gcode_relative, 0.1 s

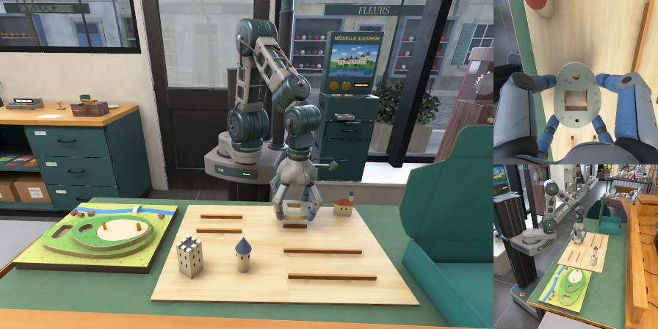R 357 298 64, 0 0 -100, 88 -48 0, 94, tips 0 -56 157, 58 0 157, 0 57 157, -58 0 157. Base. Camera 976 356 476, -86 -28 -42, -32 95 1

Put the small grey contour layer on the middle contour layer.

G91 G1 X0.0 Y0.0 Z0.0 A0.0 B0.0 C0.0 S79.1
